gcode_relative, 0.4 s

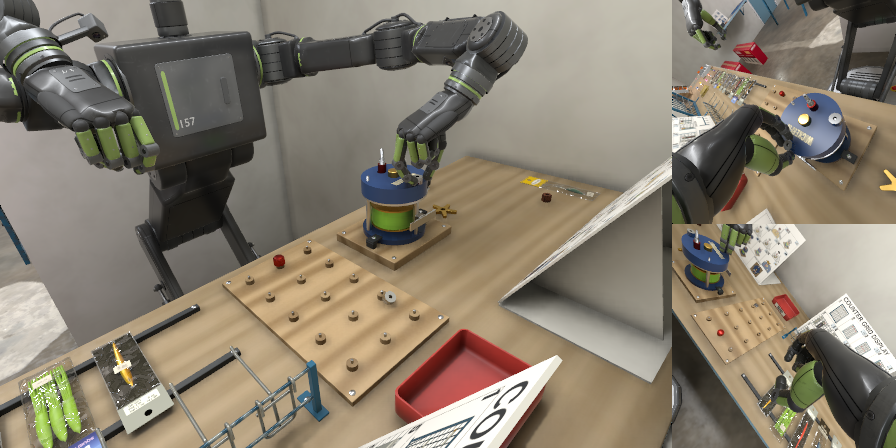R 385 -242 233, 0 1 -100, 91 42 0, 13, tips 18 27 106, 18 67 108, 6 43 74, -10 40 66, -22 39 60. L 542 159 148, -1 2 -100, 50 87 1, 14, tips 14 -33 124, 25 -63 126, 6 -61 125, -10 -43 55, -22 -42 51. Base. Camera 919 -343 408, -67 55 -49, 66 75 -7

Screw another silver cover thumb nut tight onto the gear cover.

T1 G91 G1 X-0.3 Y1.3 Z0.4 A0.0 B0.0 C0.0 S13.6
T2 G91 G1 X-0.3 Y2.5 Z6.5 A-0.1 B-0.3 C45.7 S16.7
